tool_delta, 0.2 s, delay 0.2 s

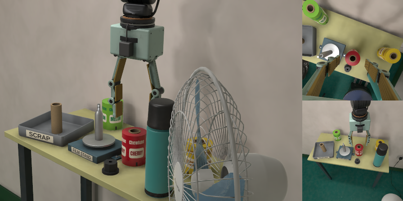R -30 443 1233, -1 100 0, 86 1 -50, 99. Camera 590, 1 31 95, 100 -3 0

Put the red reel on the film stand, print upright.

R500500527500500500500
